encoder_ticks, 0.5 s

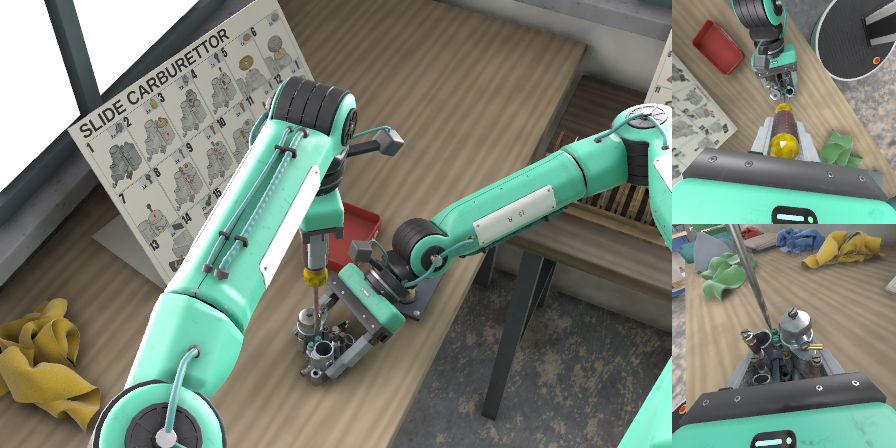R joints 73 52 -91 113 -80 21 -29, 561 -60 20, 26 85 -46, 96 -29 -1, 75. L joints 114 9 -91 82 112 -96 -56, 557 -56 261, 1 2 -100, -76 65 0, 31. Torso joints 504. Base. Camera 139 433 1053, 40 -51 -76, -79 -61 -1
2876,2635,1007,3337,1136,2282,1724,75,3350,2147,1009,2984,3326,951,1411,31,504,0,0,2048

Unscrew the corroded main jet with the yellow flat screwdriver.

2878,2636,1006,3338,1131,2281,1726,65,3292,2154,1075,2999,3266,919,788,0,504,0,0,2048
